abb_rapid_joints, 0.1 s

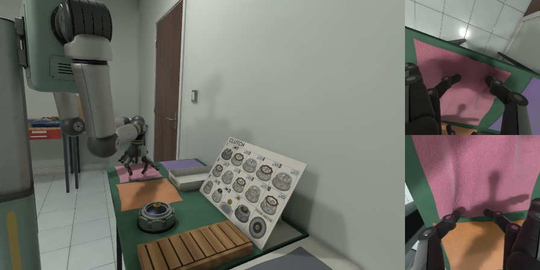R joints 5 -5 -49 87 6 -94 58, 368 83 39, 0 0 -100, 97 -26 0, 43, tips 0 -32 145, 23 102 130, 0 29 147, -23 102 129. L joints 2 -5 16 94 -44 -97 -152, 454 255 40, -1 -1 -100, 100 0 -1, 45, tips 0 33 145, 23 -100 132, 0 -29 146, -23 -103 129. Torso joints 905. Base. Camera -93 -880 458, 68 71 -19, 73 -68 7
T_ROB_R: MoveAbsJ [5.3,-5.0,-48.5,86.7,6.2,-93.9,57.7], vmax, fine, tool0;
T_ROB_R: g_MoveTo 43.2;
T_ROB_R: Set_thumb [0.0,-32.0,145.1];
T_ROB_R: Set_index [23.0,102.2,129.6];
T_ROB_R: Set_middle [0.0,28.9,146.7];
T_ROB_R: Set_ring [-23.0,102.4,129.4];
T_ROB_L: MoveAbsJ [2.1,-4.5,15.9,93.6,-44.0,-96.7,-151.8], vmax, fine, tool0;
T_ROB_L: g_MoveTo 44.8;
T_ROB_L: Set_thumb [0.0,33.2,145.2];
T_ROB_L: Set_index [23.0,-99.6,131.8];
T_ROB_L: Set_middle [0.0,-29.3,146.2];
T_ROB_L: Set_ring [-23.0,-103.0,128.8];
Set_torso [905.1];
Set_base [0.0,0.0,0.0];

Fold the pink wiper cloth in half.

T_ROB_R: MoveAbsJ [5.3,-5.0,-48.5,86.6,6.1,-93.8,57.7], vmax, fine, tool0;
T_ROB_R: g_MoveTo 42.2;
T_ROB_R: Set_thumb [0.0,-31.1,145.0];
T_ROB_R: Set_index [23.0,102.5,129.3];
T_ROB_R: Set_middle [0.0,28.6,146.8];
T_ROB_R: Set_ring [-23.0,102.8,129.2];
T_ROB_L: MoveAbsJ [2.1,-4.5,15.8,93.6,-43.9,-96.7,-151.7], vmax, fine, tool0;
T_ROB_L: g_MoveTo 41.7;
T_ROB_L: Set_thumb [0.0,31.3,145.0];
T_ROB_L: Set_index [23.0,-103.2,128.4];
T_ROB_L: Set_middle [0.0,-28.7,146.4];
T_ROB_L: Set_ring [-23.0,-102.8,128.9];
